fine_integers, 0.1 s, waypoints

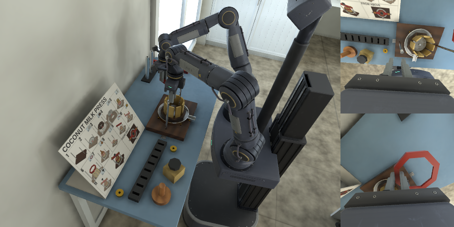R 493 -216 153, -1 0 -100, -60 -80 1, 13. L 401 51 265, 0 0 -100, -14 -99 0, 22. Base. Camera 303 865 1005, 9 -69 -72, -98 -19 7
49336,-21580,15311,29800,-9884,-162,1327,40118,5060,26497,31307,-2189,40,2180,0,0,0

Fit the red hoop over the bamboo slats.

51212,-15965,16598,29344,-11322,-73,0,39651,11338,25485,31381,-2303,154,2780,0,-20,4
